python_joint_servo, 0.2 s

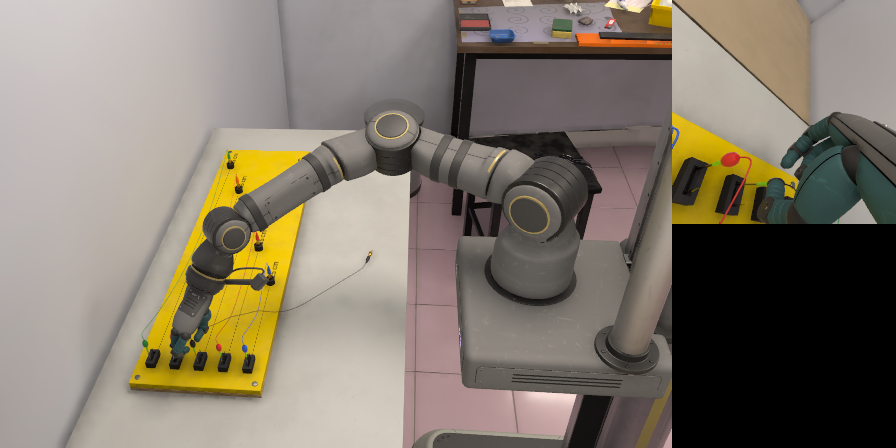R joints 33 83 73 74 -67 39 -37, 624 132 78, 19 -9 -98, 42 91 0, 7, tips 15 25 90, 15 54 92, 6 36 62. Torso joints 588. Base. Camera 270 851 935, 10 -77 -63, -99 -10 -4
arm.servo_j([0.575, 1.447, 1.276, 1.285, -1.164, 0.673, -0.653])
arm.gripper.move(0.007)
arm.move_thumb(0.015, 0.025, 0.090)
arm.move_index(0.015, 0.054, 0.092)
arm.move_middle(0.006, 0.036, 0.062)
torso.move(0.588)
base.move(0.000, 0.000, 0.000)

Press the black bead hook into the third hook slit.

arm.servo_j([0.572, 1.457, 1.280, 1.266, -1.159, 0.678, -0.673])
arm.gripper.move(0.006)
arm.move_thumb(0.015, 0.026, 0.090)
arm.move_index(0.015, 0.052, 0.092)
arm.move_middle(0.006, 0.037, 0.062)
